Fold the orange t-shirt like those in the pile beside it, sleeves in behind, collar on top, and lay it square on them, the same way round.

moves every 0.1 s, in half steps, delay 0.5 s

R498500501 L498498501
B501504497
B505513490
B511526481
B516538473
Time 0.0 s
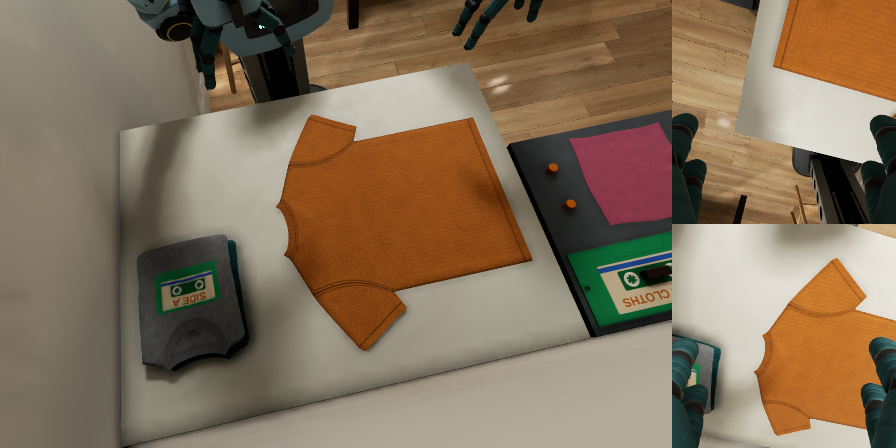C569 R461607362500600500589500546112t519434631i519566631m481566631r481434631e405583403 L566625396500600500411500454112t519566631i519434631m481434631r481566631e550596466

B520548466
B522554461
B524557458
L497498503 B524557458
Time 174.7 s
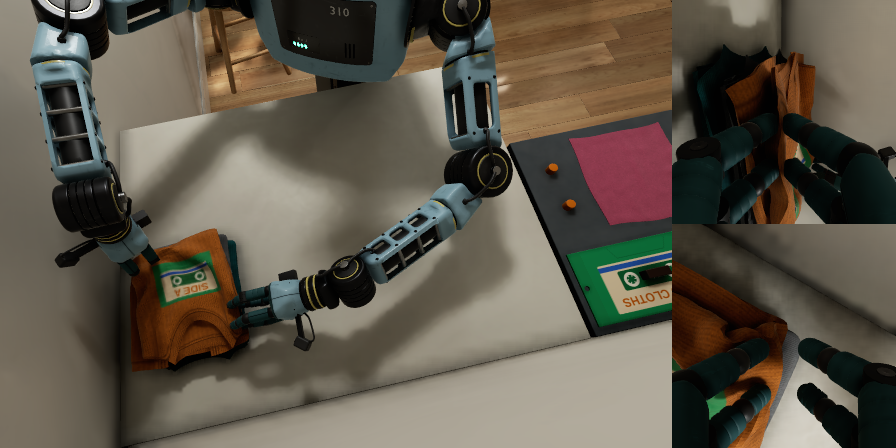C569 R398666302475597497436486576019t519483631i519517631m481517631r481482631e394601378 L449670274406526479475403494000t519505632i519489633m481490632r481506633e559653336

R494504515500506502500
R494504515500506502500
R496506516501508502500
R496506516
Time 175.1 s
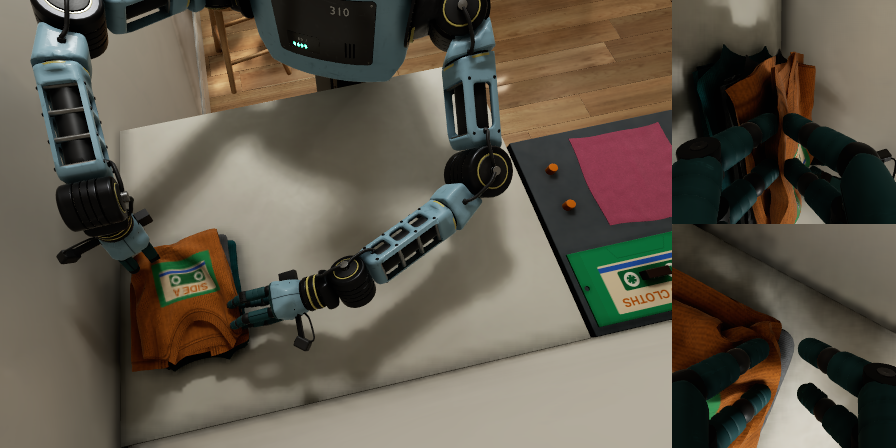C569 R397667304474597499439485577019t519483631i519517631m481517631r481482631e394601378 L449669274406526479475403494000t519505632i519489633m481490632r481506633e559653336

R497504514501506502500
R497504514501506502500
R497502512
R498502510500504500500
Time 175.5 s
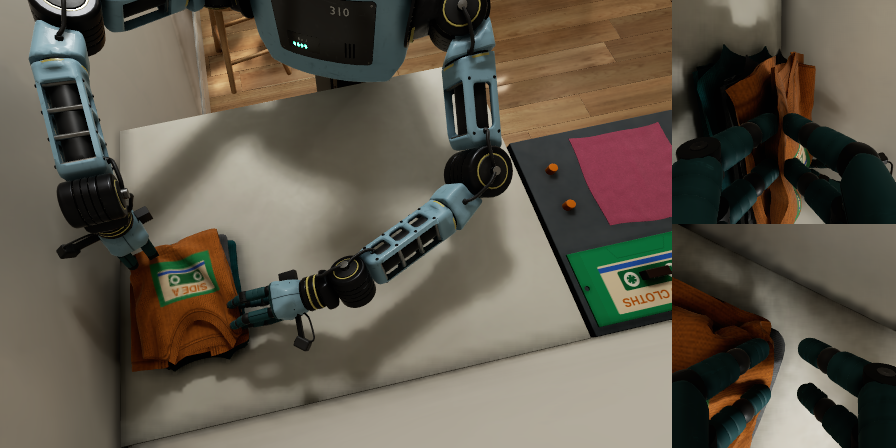C569 R396668306474596500442484580019t519483631i519517631m481517631r481482631e392601380 L449670274406526479475403494000t519505632i519489633m481490632r481506633e559653336

hold
hold
hold
hold
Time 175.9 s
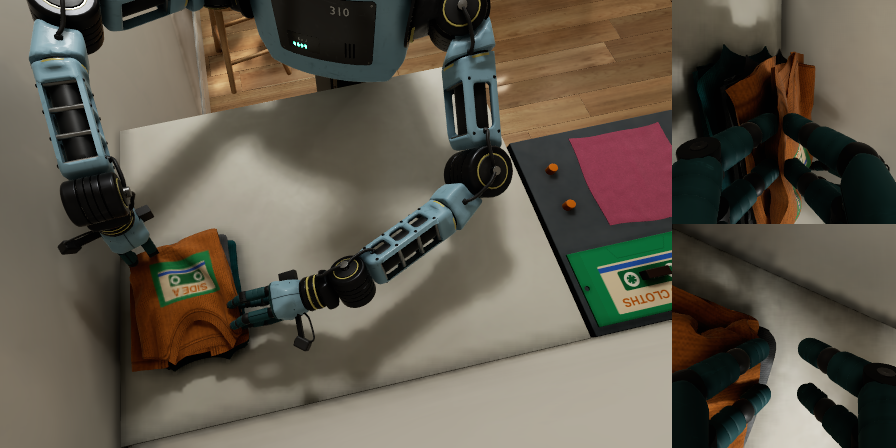C569 R395669308473596501444483581019t519483631i519517631m481517631r481482631e391601380 L449670274406526479475403494000t519505632i519489633m481490632r481506633e559653336

R501500502t500494500i500506500m500506500r500494500
R500502506t500491500i500509500m500509500r500491500
R500504508500502502500
R497506512i500505500
R497506514500504502500
R496506516500504502500
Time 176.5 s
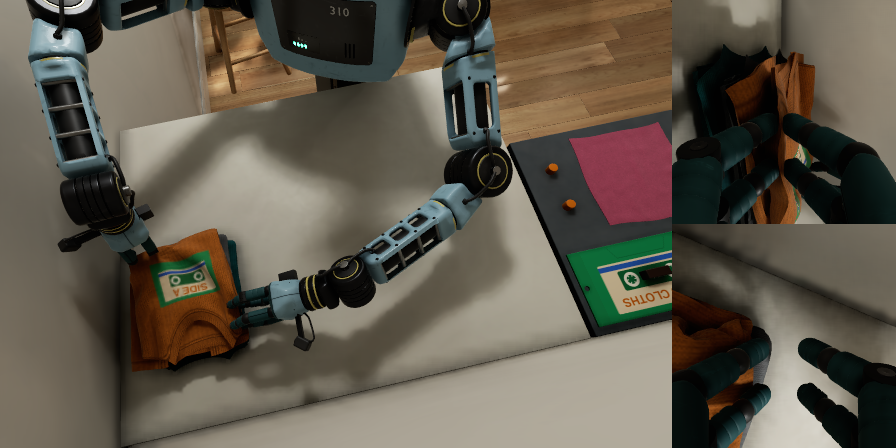C569 R395669309473596502446483582019t519483631i519517631m481517631r481482631e391601381 L449670274406526479475403494000t519505632i519489633m481490632r481506633e559653336

R498504516500506502500
R498502516
R499500514498506500500
R499496514
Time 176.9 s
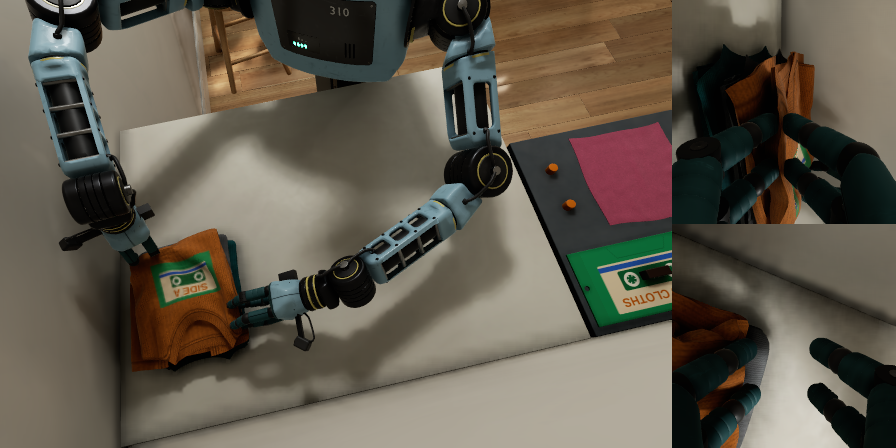C569 R394670309472596502446483583035t519474631i519526631m481526631r481474631e390601381 L449670274406526479475403494000t519505632i519489633m481490632r481506633e559653336

R499492514496504499500
R501484515494504499500e492486515
R501478513492504498500
R503474511492504498500
